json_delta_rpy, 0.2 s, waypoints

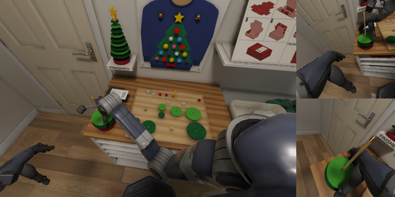R 528 73 104, 1 25 -97, 100 8 4, 96, tips 15 -27 114, 21 121 114, 4 121 116, -13 122 112, -28 117 93. L 332 272 167, 0 -26 -97, -100 0 0, 96, tips 15 12 123, 21 -106 124, 4 -106 125, -13 -107 122, -28 -104 102. Base. Head -22 50. Camera 104 -27 655, 60 -24 -77, -37 -93 0

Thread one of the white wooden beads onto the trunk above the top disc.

{"right": {"position": {"x": 0.6, "y": 0.1, "z": 11.3}, "thumb": {"thumb_x": -0.1, "thumb_y": -0.2, "thumb_z": -0.2}, "index": {"index_x": 0.0, "index_y": 0.0, "index_z": -0.1}, "middle": {"middle_x": 0.1, "middle_y": 0.6, "middle_z": -0.1}, "ring": {"ring_x": 0.1, "ring_y": 0.0, "ring_z": -0.1}, "little": {"little_x": -0.2, "little_y": 1.5, "little_z": -0.9}}, "left": {"position": {"x": 0.0, "y": 0.1, "z": 0.0}}}
